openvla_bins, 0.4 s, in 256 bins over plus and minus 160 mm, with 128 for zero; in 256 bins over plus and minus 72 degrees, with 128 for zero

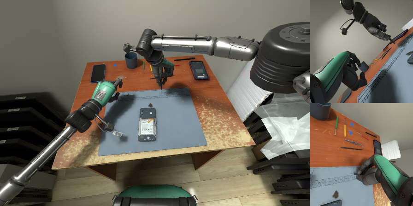R 29 -97 595, 7 78 62, 49 -57 65, 0, tips 16 36 125, 21 47 122, 4 52 123, -9 33 67, -19 34 62. L -161 -62 594, 24 -21 95, -37 88 29, 11, tips 17 -29 106, 18 -65 108, 7 -44 74, -10 -40 66, -21 -39 60. Base. Head 0 44. Camera 1258, 0 -60 -80

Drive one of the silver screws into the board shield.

128 129 129 128 128 128 0 128 128 128 128 128 128 128 128 128 128 128 128 128 128 128 128 128 128 128 128 128 30 128 128 128 128 128 128 128 128 128 128 128 128 128 128 128 128 128 128 128 128
